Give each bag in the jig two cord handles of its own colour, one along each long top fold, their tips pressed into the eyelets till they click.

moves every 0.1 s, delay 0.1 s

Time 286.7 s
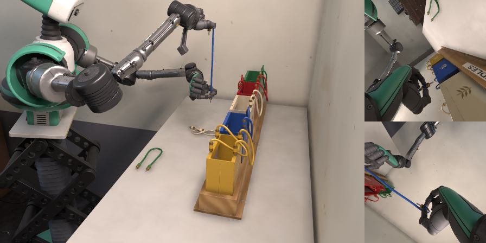C525 R524549550583518553444513582000t519535606i519556607m507545563r490543556l478542551e447571452 L527612550574506433567498574000t518465605i519444607m506456567r490460559l479461554e434617635

Lm500500497r500499498l500499498
hold
R501499496500501500500 L500498498500499500500
R503500488501504499500 L501494495499498500500m500499498r499499499l500499499
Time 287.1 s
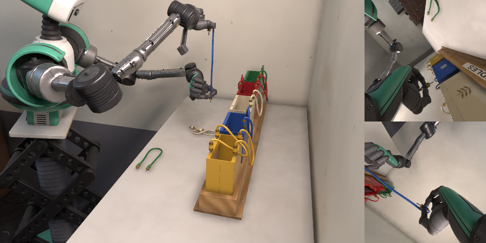C525 R524549550583518553444513582000t519535606i519556607m507545563r490543556l478542551e447571452 L527612550574506433567498574000t518465605i519444607m507456565r490459558l479460552e434617635

R505501477502508499500 L502490490499497500500
R507503467502510498500 L504488485499496500500
R508505462503512498500 L505489480499495500500r500499499
R509508461503513498500e476503479 L505491479499494500500
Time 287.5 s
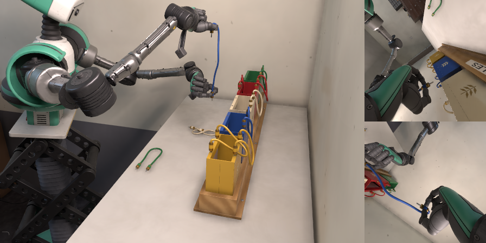C525 R527550539589515544455512588000t519535606i519556607m507545563r490543556l478542551e440573445 L529609545578505437563499578000t518465605i519444607m507455563r490458557l478459551e435616633

R510510462503513498500 L505493479499494500500
R510512463503513498500 L505494478499494500500e506496490
R510514464503513499500 L506496477498494500500e507496489
R510515464503514499500 L507496476498494500500
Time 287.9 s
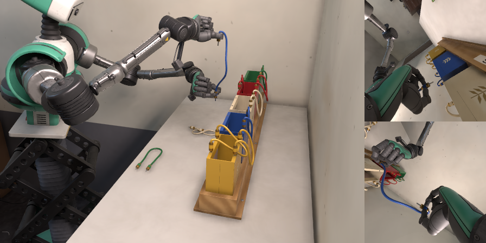C525 R531554523596511526473509596000t519535606i519556607m507545563r490543556l478542551e431575438 L531606536583504444556500583000t518465605i519444607m507455563r490458556l478459551e438615628

R511516464503515498500 L507497475499494500500
R510519465503515498500 L507498474499493500500
R510520466503516498500 L507500473498493500500
R510522467503516498500 L507501473498493500500
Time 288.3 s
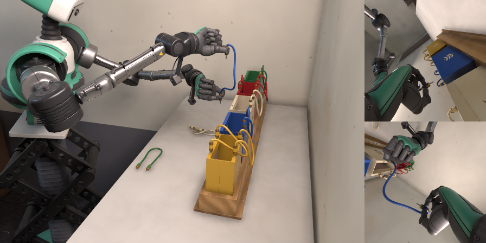C525 R536562507600508506494505600000t519535606i519556607m507545563r490543556l478542551e424576433 L535605526588503452548502588000t518465605i519444607m507455563r490458556l478459551e440613620

R510522471503515498500 L507502474499494500500
R508520476503513498500 L506503478499494501500
R505516484502510498500 L505504484499495501500
R503511490501507499500 L503504490499497500500
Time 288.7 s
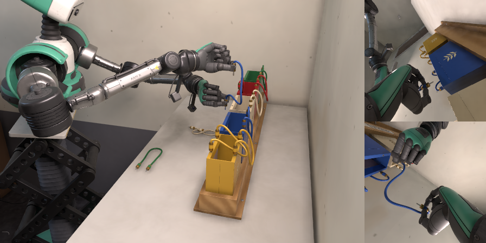C525 R540571495599505487513500599000t519535606i519556607m507545563r490543556l478542551e420579432 L538606516591503460540504591000t518465605i519444607m507455563r490458556l478459551e442612612

R502506494501504499500 L501502495
hold
R500500500500501500500
hold
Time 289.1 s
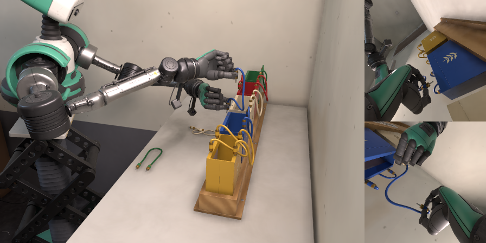C525 R540573493598505482518499598000t519535606i519556607m507545563r490543556l478542551e420580432 L539607514592502461539505592000t518465605i519444607m507455563r490458556l478459551e442613610

hold
L500500500
hold
hold
hold
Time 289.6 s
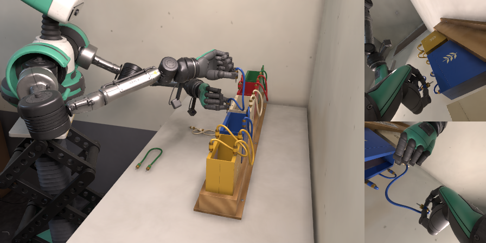C525 R540573493598505482519499598000t519535606i519556607m507545563r490543556l478542551e420580432 L539607514592502461539505592000t518465605i519444607m507455563r490458556l478459551e442613610

L500500500
L501502499
L502504498
L502505499
L501504500
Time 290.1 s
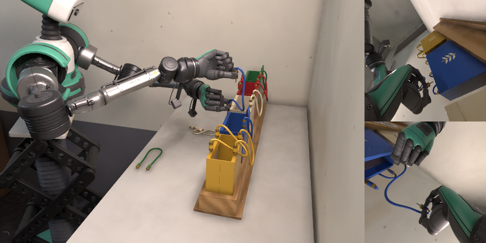C525 R540573493598505482519499598000t519535606i519556607m507545563r490543556l478542551e420580432 L539609514592502461539505592000t518465605i519444607m507455563r490458556l478459551e441614609

L500503500
L500503500
L500503500e501498502
L500503501e502497503
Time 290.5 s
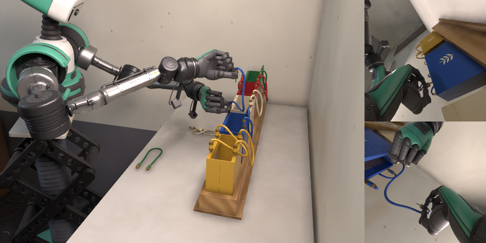C525 R540573493598505482519499598000t519535606i519556607m507545563r490543556l478542551e420580432 L539610513592502461539505592000t518465605i519444607m507455563r490458556l478459551e441614608

L500504501e501498503
L500505500
L501506500
Rt500513493i502487491 L501506500
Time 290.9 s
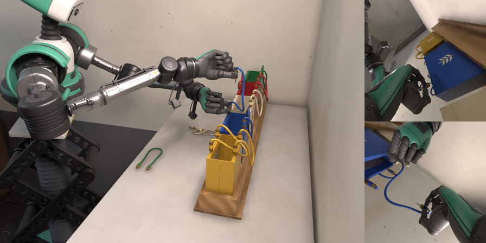C525 R540573493598505482519499598000t519535606i519556607m507545563r490543556l478542551e420580432 L540611513592502461539505592000t517465605i519444607m507455563r490458556l478459551e441613608

L500507501
L500500501
hold
hold
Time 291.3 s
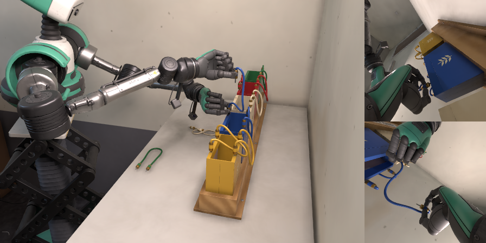C525 R540573493598505482519499598000t518536606i520556607m507545563r490543556l478542551e420580432 L540611514592502461539505592000t518465605i519444607m507455563r490458556l478459551e441613609

hold
hold
hold
hold
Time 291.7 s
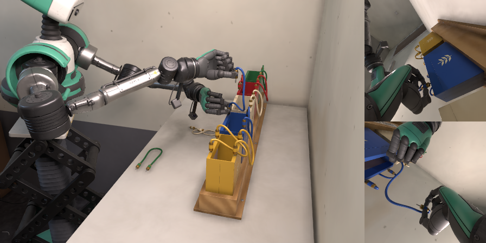C525 R540573493598505482519499598000t518536606i520556607m507545563r490543556l478542551e420580432 L540611514592502461539505592000t518465605i519444607m507455563r490458556l478459551e441614609

hold
hold
hold
hold
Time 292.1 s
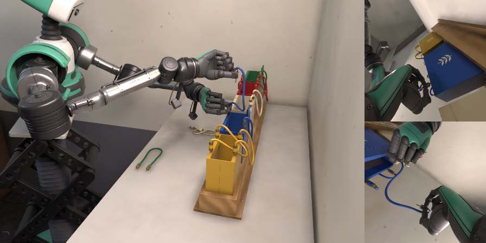C525 R540573493598505482519499598000t518536606i520556607m507545563r490543556l478542551e420580432 L540611514592502461539505592000t518465605i519444607m507455563r490458556l478459551e441614609

hold
hold
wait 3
Rt503512494 Lt501492497i502509495
L498498501t500498499i500503499
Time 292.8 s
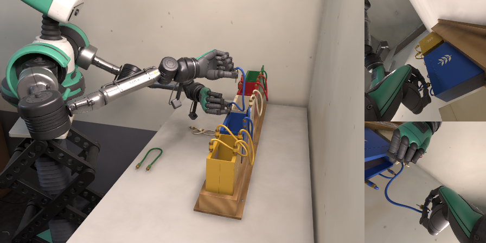C525 R540573493598505482519499598000t518536606i520556607m507545563r490543556l478542551e420580432 L540611514592502461539505592000t518465605i519444607m507455563r490458556l478459551e441614609

L490496506t500501500i500499500
R499501500 L481495513t500501500
R497508502501500500500 L475494526t500502500i500499499
R495516503502500500500 L475494537t500505500i499494500m500501503r500501502l500501502
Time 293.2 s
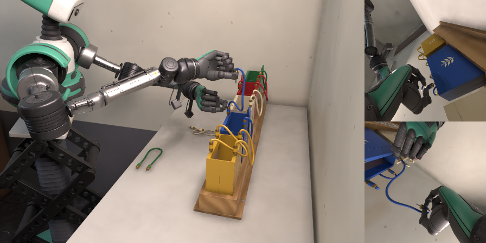C525 R540574493598505482519499598000t519536606i520556607m507545563r490543556l478542551e420580432 L533609519592502461539505592003t518466606i519443607m507455563r490458556l478459551e441613621

R493526503502500500500 L484494538t500505500i499493500m500500506r500501504l501503503e492492545
R492532502503500500500 L494495532m500500506l500502505e492496530
R492535502504500500500 L500497523t500501501m500500506r500501506l500501503e493502516
R493535502504500500500 L502499515m500501505l500500502e494505508
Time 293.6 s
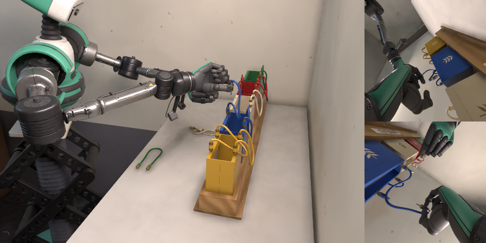C525 R537587494598506482518495598000t519536606i520556607m507545563r490543556l478542551e417584431 L529607532592502461539505592011t518471606i518436607m507456570r490459561l478461556e437611635

R493535503503500500500 Lm500501504r500501505l501500502e497502503
R493534503503500500500 L500499502i500499500r500500502
R495531502503500500500 Lr500500502l501500502
R497526501503500500500 Ll500500502
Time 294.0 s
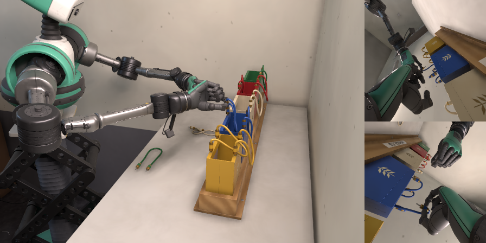C525 R534601495598507482518491598000t519536606i520556607m507545563r490543556l478542551e415589431 L529607534592502461539505592010t518471607i518435607m507457574r490460565l479461558e436612635

R499518500
R499512500501500500500
hold
hold
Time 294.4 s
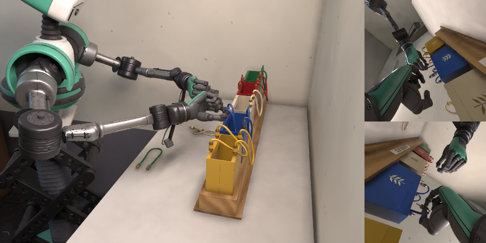C525 R534607495598508482518489598000t519536606i520556607m507545563r490543556l478542551e415592431 L529607534592502461539505592011t518471607i518435607m507457574r490460566l478461559e436612635

R500499500
hold
hold
hold
hold
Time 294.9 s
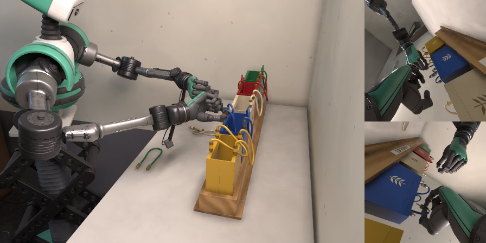C525 R534607495598508482518489598000t519536606i520556607m507545563r490543556l478542551e415592431 L529607534592502461539505592011t518471607i518435607m507457574r490460566l478461559e436612635

hold
hold
hold
hold
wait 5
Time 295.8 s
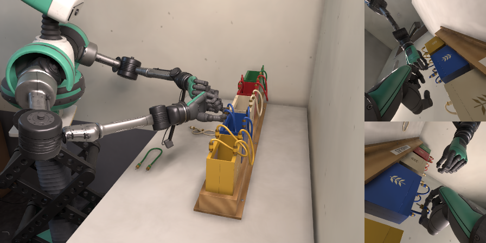C525 R534607495598508482518489598000t519536606i520556607m507545563r490543556l478542551e415592431 L529607534592502461539505592011t518471607i518435607m507457574r490460566l478461559e436612635

R499501500498500500500
R498503499496500500500
R498503499494500501500
R498504499494500501500
R499503500496500501500
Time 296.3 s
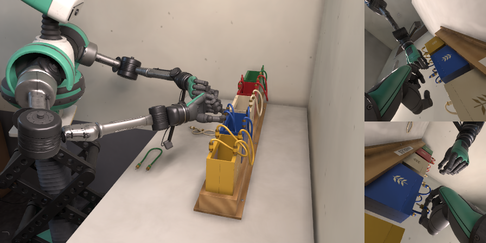C525 R534608495598507482518495598000t519536606i520556607m507545563r490543556l478542551e415590431 L529607534592502461539505592011t518471607i518435607m507457574r490460566l478461559e436611635

R499503500
R500503500
R500503499
R501503499
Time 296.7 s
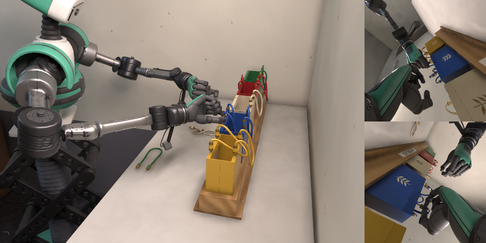C525 R533610495598507482518498598000t519536606i520556607m507545563r490543556l478542551e415591431 L529607534592502461539505592011t518471607i518435607m507457574r490460566l478461559e436612635

R501503499
R500504500
R500505500
R500506500 L501500500
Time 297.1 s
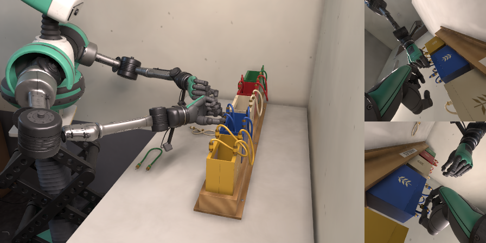C525 R534611495598507482518498598000t519536606i520556607m507545563r490543556l478542551e415591431 L529607534592502461539505592011t518471607i518435607m507457574r490460566l478461559e436612635

R500506500
R500507500
R501505500
hold
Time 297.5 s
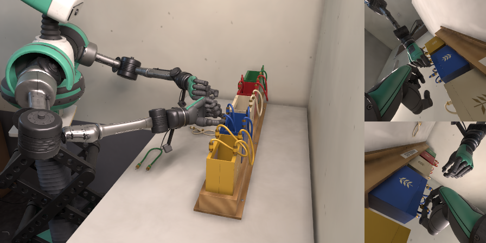C525 R533612495598507482518497598000t518536606i520556607m507545563r490543556l478542551e415592431 L529607534592502461539505592011t518471607i518435607m507457574r490460566l478461559e436612635

R500500499
hold
R501500500
hold
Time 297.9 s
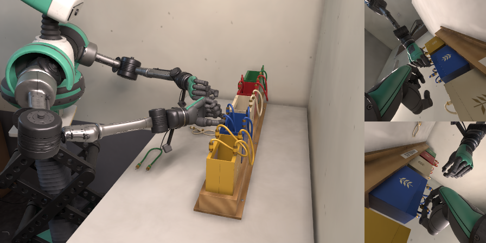C525 R533612495598508482518497598000t519536606i520556607m507545563r490543556l478542551e415592431 L529607534592502461539505592011t518471607i518435607m507457574r490460566l478461559e436612635

hold
hold
Rt501508497i501492495 L500491506500498500500
R499500501t500501499i500498499 L499481513501496501500
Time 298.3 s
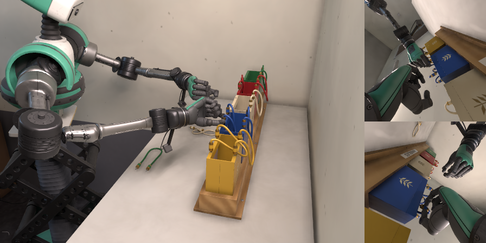C525 R534612495598508482518497598000t519535606i520556607m507545563r490543556l478542551e415592431 L529606535592502462538505592011t518471607i518435607m507457574r490460566l478461559e437610637

R493500505t500499500i500501500 L498470520501494501500
R486501510t500499500i500501500 L498466525501492502500e506417530
R481503519502501503500t500498500i500502500 L499463530501491502500e498409525
R480505529505503508500t500497501i500503500 L500461535502489502500e489414517
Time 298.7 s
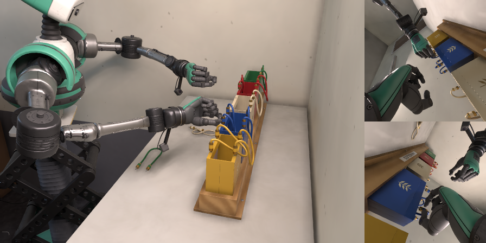C525 R529613499598509481519497598002t518534606i520558608m507545563r490543556l478542551e414591430 L529593545596504472528504596011t518471607i518435607m507457574r490460566l478461559e438580648

R483507534507504513500t500494501i499507500m500499505r500498504l500498503 L499460537502489502500
R487509533507505515500t499497500i498506500m500498507r500499504 L499459538502489502500
R490510532507505516500t499498499m500498507r500498507l501498506 L499461537502489502500
R492509531508505516500m500500506r500500504l501500504 L499462537502490502500
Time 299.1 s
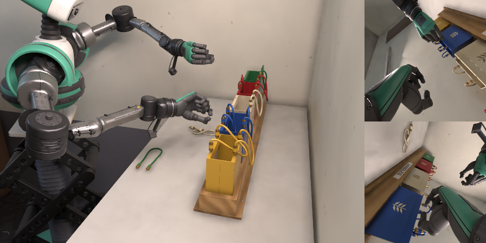C525 R523617512592530477527492596009t518529607i518564608m507543569r490541560l478540554e421594434 L528576561599507487512503599011t518471607i518435607m507457574r490460566l478461559e429553653

R493509530508505516500r500500503l501500502 L499463539502490502500e467451501
R493510530508505517500m500501503r500500502l500500502 L498465541502489502500
R494509530508505516500 L498467543501491502500
R495510530508506516500r500500502 L498469545501494502500e469482510
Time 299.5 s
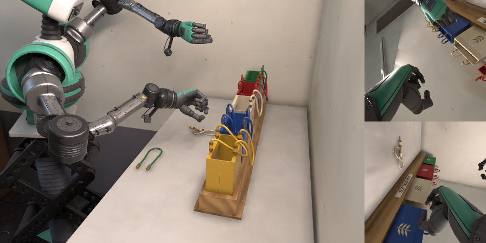C525 R519622525581554475536488592010t517529606i518565608m507543574r490541564l478540558e430600441 L527562579600510501498501600011t518471607i518435607m507457574r490460566l478461559e415536654

R496511530508506516500r500500502l500500501 L499475542501496501500
R497511530508505516500r500499501 L499480534
R497511529509505516500r500499501 L500488524
R498512528509506515500l501499501 L500492517500500500500
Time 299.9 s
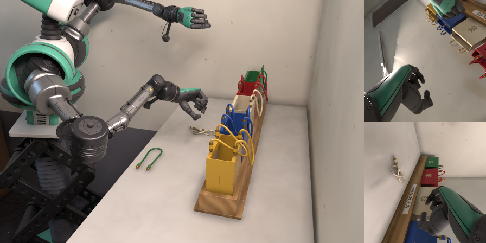C525 R517628537563574477546487588010t517529606i518565608m507543574r490540566l478540559e440606452 L526553594599510505495500600011t518471607i518435607m507457574r490460566l478461559e407537660

R498513528508506515500e519507525 L500496509
R498513528508505516500
R498513528508505516500 L500499500
R499513528508505515500
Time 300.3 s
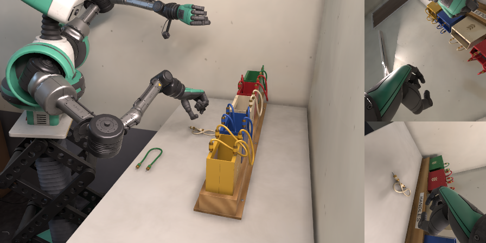C525 R515634549543589482556489582010t517529606i518565608m507543574r490540566l479539560e447609463 L526552596599511505495500600011t518471607i518435607m507457574r490460566l478461559e406538662

R499515527508505515500
R499516526508505515500
R499518526508505516500
R500519525509506516500
